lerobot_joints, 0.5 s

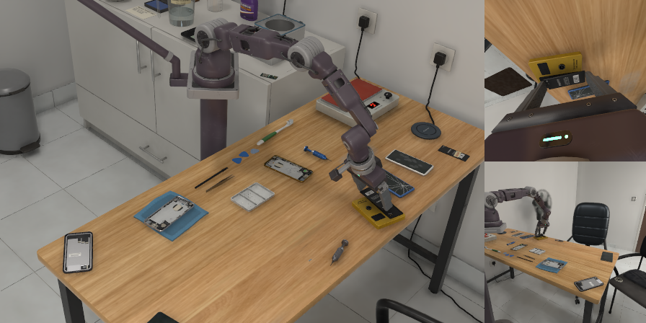R joints -45 75 8 57 27 46 84, 420 455 54, -26 38 -89, -83 -56 0, 93. Camera 1795 29 1150, -81 3 -58, 2 100 3
{"j1.pos": -44.7, "j2.pos": 74.8, "j3.pos": 7.8, "j4.pos": 56.9, "j5.pos": 27.3, "j6.pos": 45.5, "j7.pos": 83.7, "grip.pos": 84}

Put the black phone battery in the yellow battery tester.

{"j1.pos": -48.3, "j2.pos": 77.1, "j3.pos": 6.1, "j4.pos": 51.3, "j5.pos": 27.5, "j6.pos": 45.6, "j7.pos": 92.1, "grip.pos": 76}
